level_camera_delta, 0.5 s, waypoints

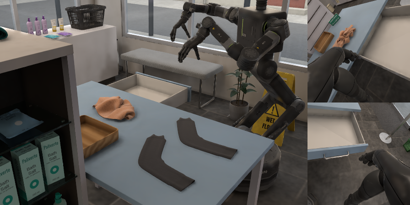R 194 548 2315, 21 95 -23, -96 15 -23, 96, tips 15 -12 123, 21 106 124, 4 106 125, -13 107 122, -28 104 102. L 206 560 1850, 0 100 0, 95 0 31, 96, tips 15 12 123, 21 -106 124, 4 -106 125, -13 -107 122, -28 -104 102. Base. Camera 1557, 0 41 91, 100 0 0

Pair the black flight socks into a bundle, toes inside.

R549493364523435502500 L499500500
